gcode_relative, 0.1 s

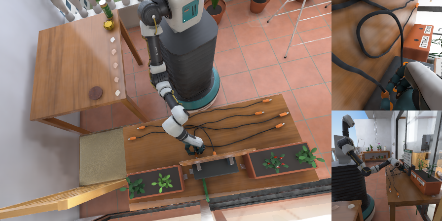R 666 -310 45, 70 -32 -63, 31 94 -14, 3, tips 18 34 107, 18 59 109, 6 45 63, -10 44 55, -22 42 51. Base. Camera 748 -345 1020, -36 1 -93, 46 87 -17

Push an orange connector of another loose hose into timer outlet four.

G91 G1 X1.6 Y-0.6 Z0.6 A0.0 B0.6 C0.3 S0.3
